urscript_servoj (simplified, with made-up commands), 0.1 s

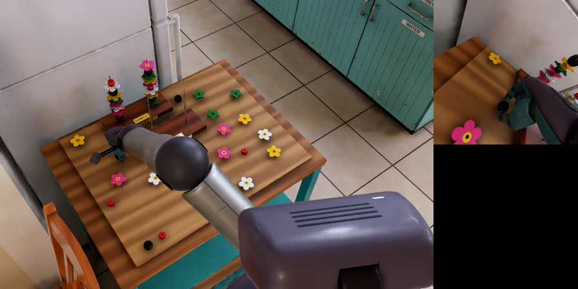R joints -26 49 -21 86 31 10 -11, 686 116 36, 4 -1 -100, 100 0 4, 9, tips 15 32 124, 15 67 125, 7 45 63, -10 42 56, -22 42 51. Torso joints 665. Base. Camera -91 335 1141, 47 -35 -81, -58 -82 2
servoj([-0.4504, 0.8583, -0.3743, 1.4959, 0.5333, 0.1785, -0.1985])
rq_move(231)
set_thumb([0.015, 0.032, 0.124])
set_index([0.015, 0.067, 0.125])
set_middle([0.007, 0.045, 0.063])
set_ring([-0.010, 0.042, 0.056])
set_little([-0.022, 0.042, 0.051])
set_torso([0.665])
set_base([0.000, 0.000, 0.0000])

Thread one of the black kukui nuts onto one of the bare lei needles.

servoj([-0.4891, 0.8754, -0.4000, 1.4842, 0.5380, 0.1827, -0.1683])
rq_move(255)
set_thumb([0.015, 0.040, 0.122])
set_index([0.016, 0.059, 0.123])
set_ring([-0.011, 0.043, 0.055])
set_little([-0.021, 0.042, 0.051])
set_base([0.000, 0.000, -0.0001])
